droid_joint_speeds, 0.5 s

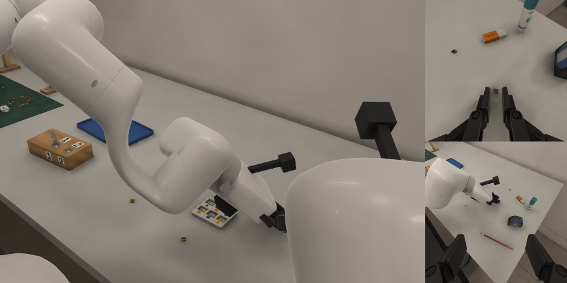R joints -15 -62 -14 160 41 64 -82, 353 -328 274, 58 56 -59, 70 -72 -1, 89. L joints 62 38 -10 97 114 -8 -99, 542 -134 46, 56 -43 -71, -61 -79 0, 19. Camera 9 -445 556, 64 58 -50, 68 -73 2

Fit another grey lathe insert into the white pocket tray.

[0.00, 0.00, 0.00, 0.00, 0.00, 0.00, 0.00, 0.00, -0.03, 0.13, 0.02, -0.12, -0.05, 0.01, 0.05, 0.79]
